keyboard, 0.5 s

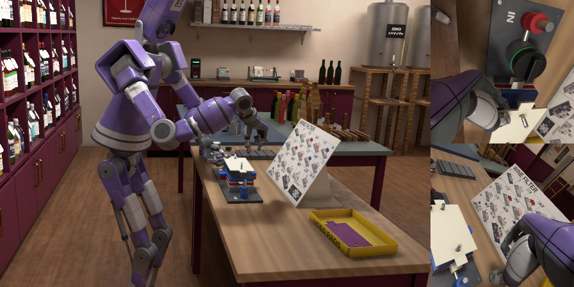R 163 405 1519, 0 100 0, 73 0 69, 27, tips 15 18 124, 15 76 125, 7 43 74, -10 40 66. L 66 507 1714, 78 7 -62, 11 -99 3, 0, tips 15 -40 124, 24 -53 126, 7 -54 125, -10 -43 56. Base. Camera 618, 1 25 97, 100 -4 0

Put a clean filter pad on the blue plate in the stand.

L> f8 i2 j3
